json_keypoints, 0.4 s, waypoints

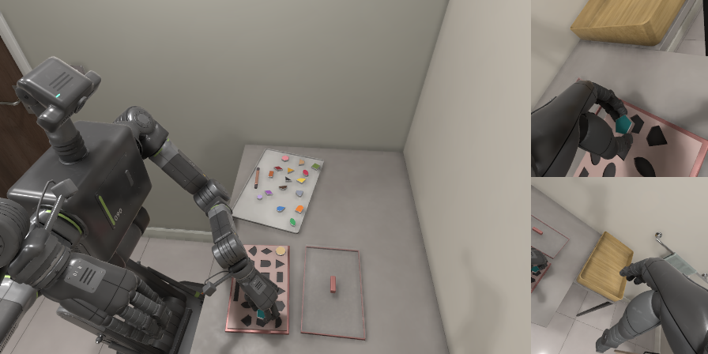R 313 -341 498, 0 0 -100, 100 0 0, 96, tips 15 -12 123, 21 106 124, 4 106 125, -13 107 122, -28 104 102. L 454 -115 54, 0 0 -100, -90 44 0, 28, tips 15 -25 124, 24 -68 126, 7 -68 125, -10 -42 56, -22 -42 51. Base. Camera 590 -538 1019, -17 70 -70, 98 19 -4
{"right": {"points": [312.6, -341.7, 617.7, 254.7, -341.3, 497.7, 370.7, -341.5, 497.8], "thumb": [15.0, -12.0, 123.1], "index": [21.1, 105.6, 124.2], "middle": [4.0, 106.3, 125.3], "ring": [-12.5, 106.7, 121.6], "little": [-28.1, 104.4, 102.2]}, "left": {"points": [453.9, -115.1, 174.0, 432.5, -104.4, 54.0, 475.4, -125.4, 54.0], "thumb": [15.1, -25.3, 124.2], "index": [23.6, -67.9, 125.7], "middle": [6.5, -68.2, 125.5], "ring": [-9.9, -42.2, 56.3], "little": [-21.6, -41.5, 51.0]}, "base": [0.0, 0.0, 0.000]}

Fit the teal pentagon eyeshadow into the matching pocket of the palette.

{"right": {"points": [312.9, -341.4, 617.7, 254.7, -341.4, 497.8, 370.7, -341.4, 497.6]}, "left": {"points": [456.2, -124.2, 160.0, 440.9, -116.8, 40.0, 470.8, -132.6, 40.0], "thumb": [16.0, -34.0, 122.6], "index": [23.0, -64.5, 124.9], "middle": [6.3, -64.8, 124.2], "ring": [-9.5, -41.1, 57.5], "little": [-21.0, -40.8, 51.7]}, "base": [-0.2, 0.7, 0.000]}
